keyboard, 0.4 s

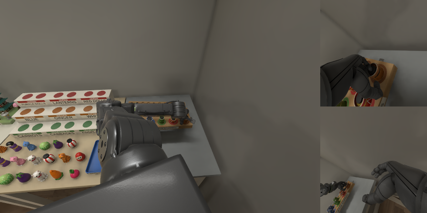R 243 479 7, -42 14 90, 89 25 38, 55, tips 12 6 104, 20 73 106, 6 73 105, -9 34 55, -18 32 50. L 142 575 482, 2 100 3, -47 3 -88, 18, tips 14 -18 90, 15 -60 86, 5 -36 62, -8 -34 56, -18 -33 49. Base. Head 69 44. Camera 628, 0 69 72, 100 0 0

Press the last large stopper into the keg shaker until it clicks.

R> d1 f1 w1 L> a1 r46 w3 index 0 -1 4 little 0 0 2
